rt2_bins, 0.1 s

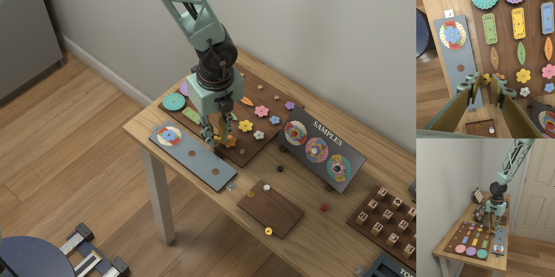R 685 -369 66, 1 -1 -100, 95 -31 2, 28. Base. Camera 75 -902 1185, 43 40 -81, 67 -74 -1

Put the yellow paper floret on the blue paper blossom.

0 120 144 128 128 128 128 220 128 128 128
